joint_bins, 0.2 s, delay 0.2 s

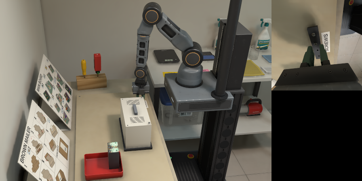R joints 12 39 139 5 2 -108, 329 -58 852, 0 0 -100, -100 0 0, 20. Torso joints 592. Base. Camera 595 1575 1920, -12 -84 -52, -99 13 2

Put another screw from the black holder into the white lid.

128 130 127 137 128 119 54 128 128 128 128
